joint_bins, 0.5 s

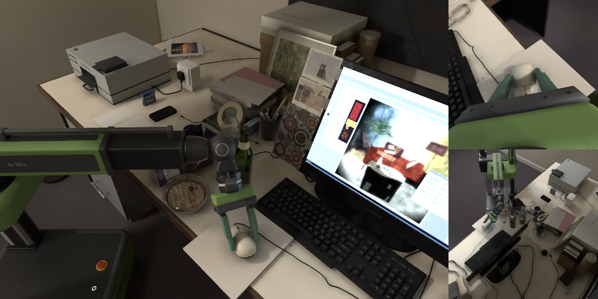R joints -1 167 -39 -78 -104, 794 -142 41, 22 -61 -76, -94 -34 0, 60. Torso joints 476. Camera 751 -583 766, -1 75 -66, 100 1 -1

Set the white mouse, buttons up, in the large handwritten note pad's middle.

130 130 134 127 126 184 128
